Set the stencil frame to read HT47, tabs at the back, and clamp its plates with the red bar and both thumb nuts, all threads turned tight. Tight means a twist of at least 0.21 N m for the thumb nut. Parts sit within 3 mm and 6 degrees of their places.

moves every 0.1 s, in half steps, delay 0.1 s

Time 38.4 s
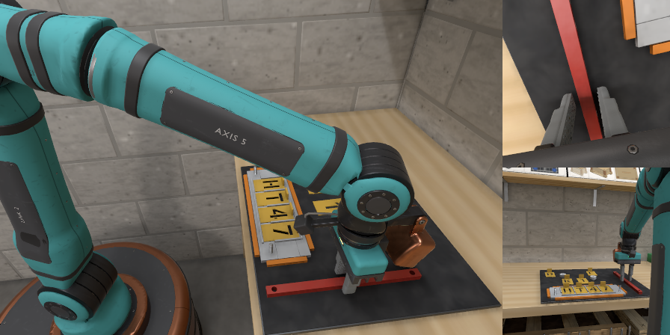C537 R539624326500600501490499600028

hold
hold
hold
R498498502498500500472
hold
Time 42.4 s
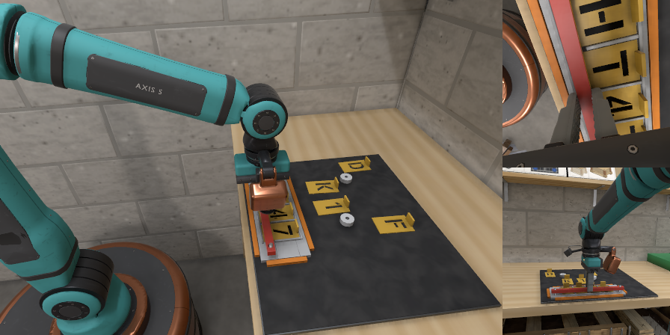C537 R504621375499600500600501509015

R498502502
hold
hold
hold
R500500502498500500511
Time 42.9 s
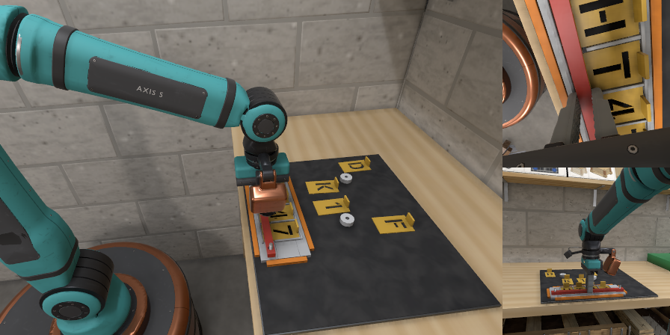C537 R504622375500600500600500509015

hold
hold
R498498500500500500500
R498494500
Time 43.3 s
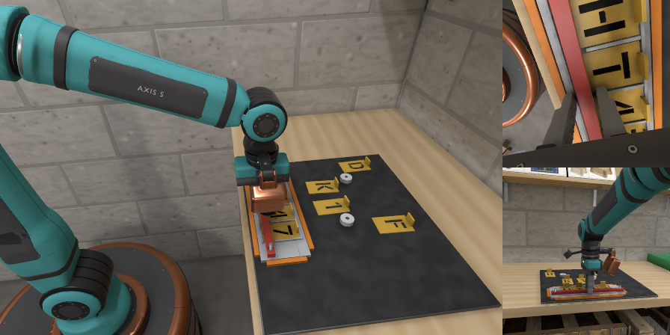C537 R504622375500600499600500509026

R498488500
R502474502500494500500
R506458501500486500500
R514448497500468500500
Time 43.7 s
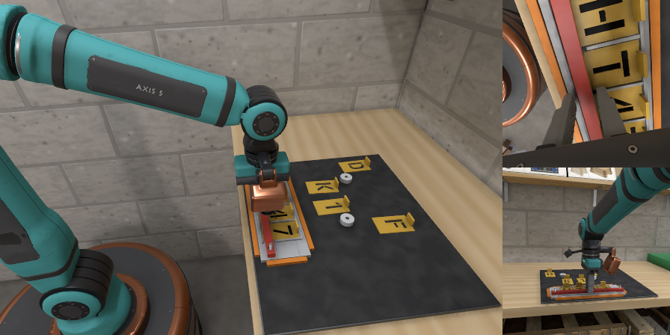C537 R504619375500600500599500511026

R525448495500444500500
R538458492500418500500
R550474490500396500500
R557486485500382500516
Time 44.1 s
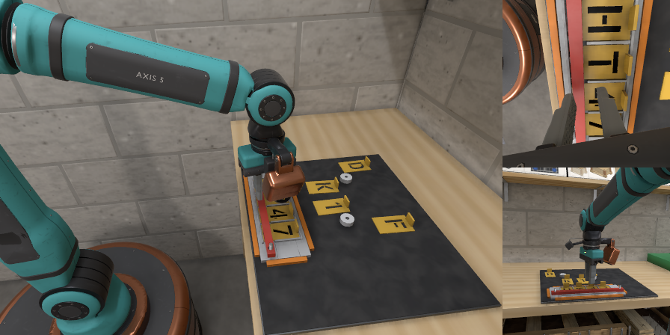C537 R509612374500600500590501543026

R559496485500376500500
R560496484500374500500
R558498485500374500500
R560498484500374500500
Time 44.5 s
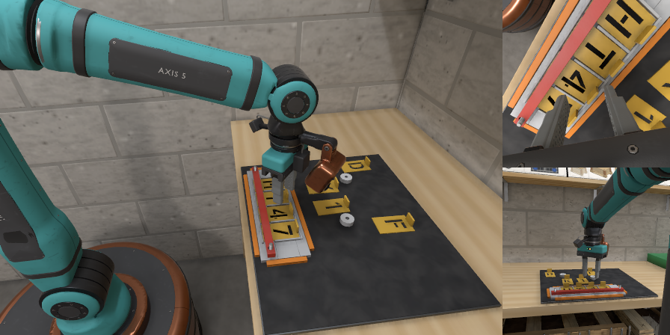C537 R518611371499600500542501591042

R560500483500372500500
R560498484500372500500
R558498485500372500500
R558498486502374500500
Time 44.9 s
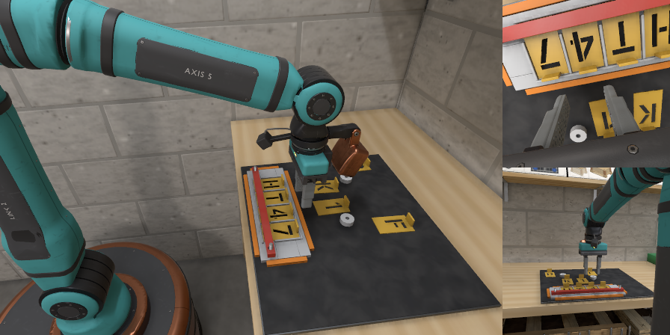C537 R529611368499600499470500596042

R560500486502374501500
R560500484500374500500
R560498485500372500500
R558500484500376500500
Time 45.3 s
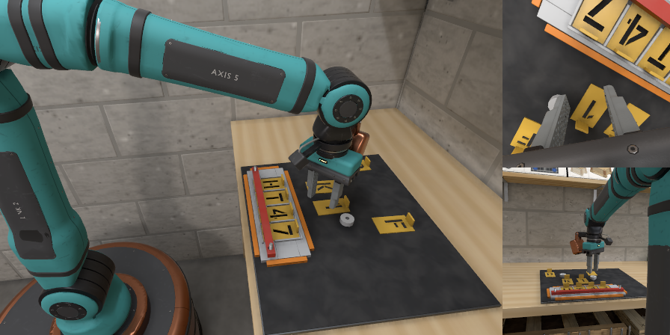C537 R539611366499600500415500552042

R556502486500380500500
R548512486500396500500
R539524490500416500500
R526532493500444500500
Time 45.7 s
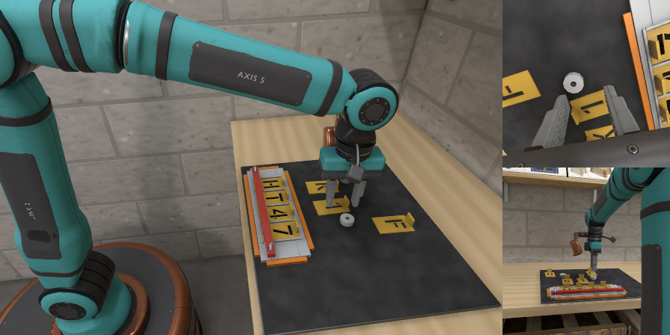C537 R548612363500600499401500489042

R515530496500468500500
R504520499
R500510500
hold
